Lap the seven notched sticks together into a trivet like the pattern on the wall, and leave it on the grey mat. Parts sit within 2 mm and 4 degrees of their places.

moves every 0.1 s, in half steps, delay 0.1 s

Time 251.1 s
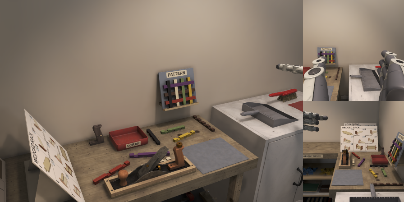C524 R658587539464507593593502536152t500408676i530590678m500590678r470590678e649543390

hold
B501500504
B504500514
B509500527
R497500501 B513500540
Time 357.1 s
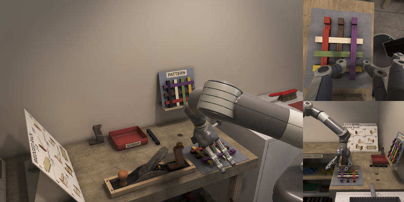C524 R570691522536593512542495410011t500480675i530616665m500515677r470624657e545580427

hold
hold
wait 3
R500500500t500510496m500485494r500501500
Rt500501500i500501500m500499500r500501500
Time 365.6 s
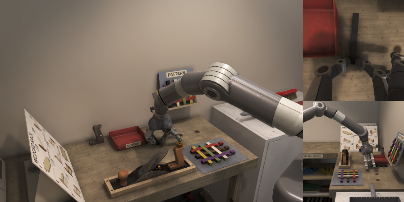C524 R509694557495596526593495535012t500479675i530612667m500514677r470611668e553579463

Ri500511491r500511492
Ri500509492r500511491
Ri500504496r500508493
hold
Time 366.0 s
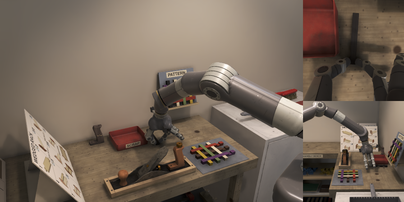C524 R509694557495596526593495535012t500479675i530622660m500514677r470623658e553579463

hold
R507484499
R518466495
R542460486
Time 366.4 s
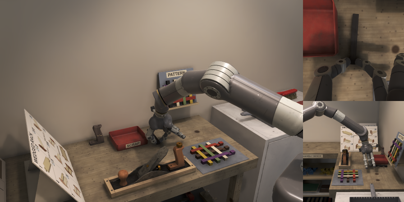C524 R510691557495596526593495535012t500479675i530622659m500514677r470626655e554578463

R567468478500498500500
R585478473500496500500
R593486470
R595488471500498500500
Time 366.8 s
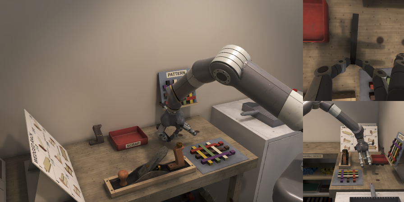C524 R526685552494596526593495537012t500479675i530622659m500514677r470626655e559564459

R595486471499496497500
R596488469499496497500
R594490468
R595492471498498499500
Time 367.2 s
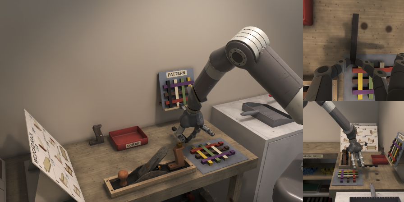C524 R547683545494596526592495540012t500479675i530622659m500514677r470626655e570550458

R595494471498496499500
R595498471500496500500
R595500471
R595502471498498499500
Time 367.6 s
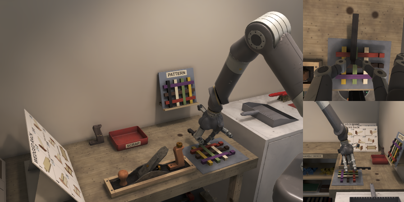C524 R569682538493596527591495542012t500479675i530622659m500514677r470626655e584539459

R593502470498496499500
R588504472
R579506477500498500500
R565512479
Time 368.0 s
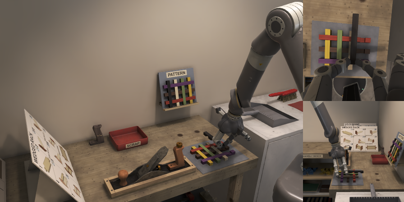C524 R589682532492596526590495544012t500479675i530622659m500514677r470626655e600532463

R551518484498498499500
R534522489
R519522493
R506514496
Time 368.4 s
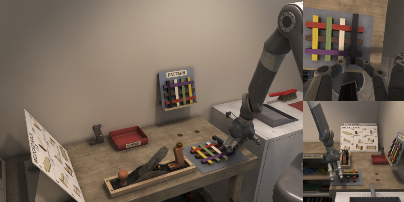C524 R599686529492596526589495545012t500479675i530622659m500514677r470626655e611530468

hold
hold
hold
hold
R500504500
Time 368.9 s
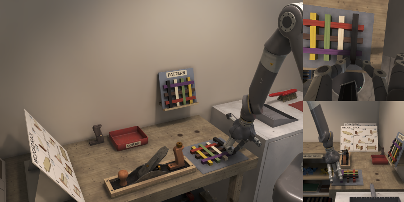C524 R599687528492596526589495545012t500479675i530622659m500514677r470626655e612531470

R500508500502500501500
R499510502504500502500
R499510502
R500510500
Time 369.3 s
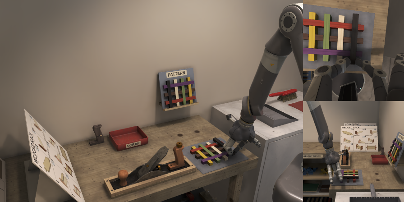C524 R599689529492596527589495545012t500479675i530622659m500514677r470626655e615532473

R500510500
R500510500
R500510500
R500508500
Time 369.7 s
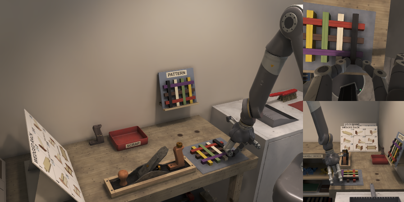C524 R599691529492596527589495545012t500479675i530622659m500514677r470626655e617533476

hold
hold
hold
hold
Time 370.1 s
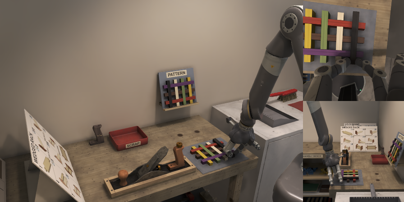C524 R599692529492596527589495545012t500479675i530622659m500514677r470626655e617534477

hold
R500498500
R500494500498500499500
R500494500495500497500
R499498502490500498500
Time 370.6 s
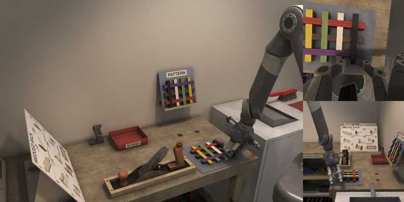C524 R599692529492596526589495545012t500479675i530622659m500514677r470626655e616533476

R499502502490500498500
R501506503
hold
R500502500
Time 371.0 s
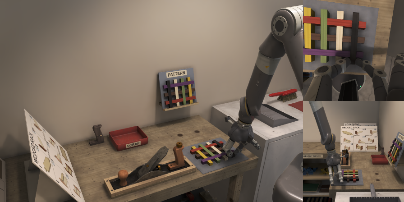C524 R599692529493598521589497546012t500479675i530622659m500514677r470626655e609534475

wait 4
Rt500509497i500502498m500485494
Rt500499500i500501500m500499500
Rt500498500m500501500
Rt500498500m500502500
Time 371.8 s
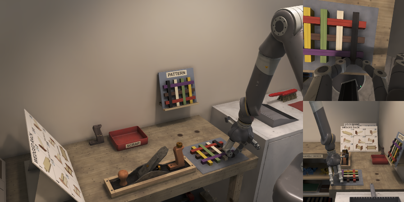C524 R599692529493598521589496546013t500478675i530622660m500515678r470626655e609534475

Rt500498500i500499501m500502500
Ri500497503
Ri500500501m500504500
Rt500501500i500502498m500504500r500499501
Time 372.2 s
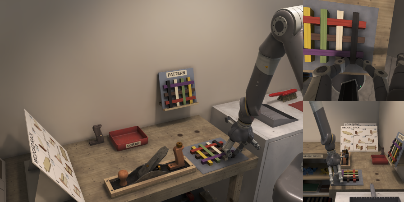C524 R599692529493598521589496546018t500476676i530621660m500517678r470626655e609534475

hold
Rt500500501i500503497m500502500
R500498500t500499500
R500492500t500499500i500505496m500501500
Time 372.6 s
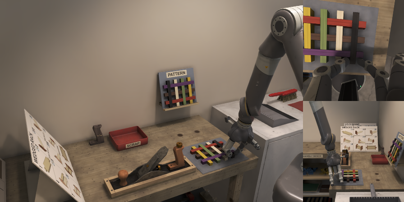C524 R599692529493598521589496546022t500476676i530620661m500521678r470625656e609534475

R501482498
R501474498
R500472500
R500476500
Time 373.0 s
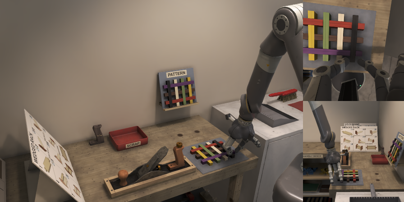C524 R599688529493597521589496546023t500475676i530625657m500522678r470625656e608532471

R500482500
Rr500499501
hold
hold
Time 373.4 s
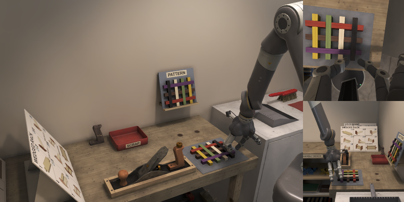C524 R599685529493598521589496546023t500475676i530625657m500522678r470625657e607531467

hold
hold
R500482500t500492500m500509500
R501462498t500483500m500517500
R506442487500502500500t500483500m500517500
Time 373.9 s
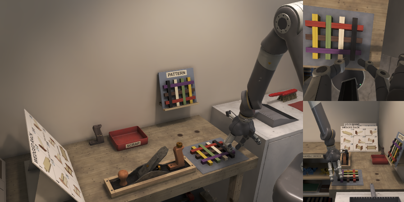C524 R599683529493598521589496546027t500474676i530625657m500524678r470624657e607530465

R511430481501502498500
R514424475501502498500
R514424469t500498500
R514426469501502498500
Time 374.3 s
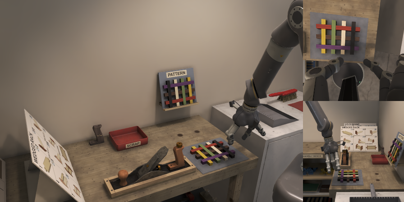C524 R601669525494597522589496544059t500458676i530625657m500540678r470624657e611523450

R515428472499504497500
R514436475
R512446479
R512456484499502497500
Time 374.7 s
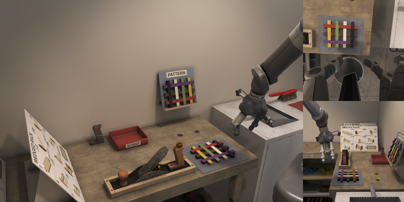C524 R604653519494597522590495543060t500458676i530625657m500541678r470624657e630517435

R509464486
R503478493
R501492498500500500500
hold
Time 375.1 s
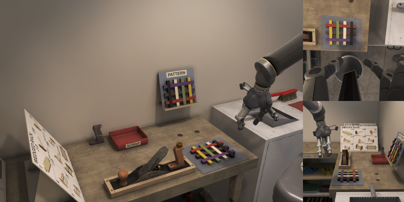C524 R606645516495597522591495542060t500458676i530625657m500541678r470624657e645517431

hold
hold
hold
hold
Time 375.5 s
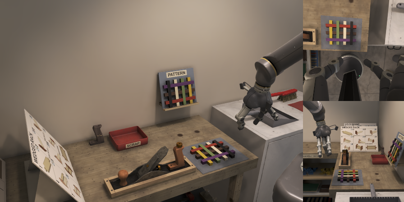C524 R606645516495597522591495542060t500458676i530625657m500541678r470624657e645517431

hold
hold
hold
hold
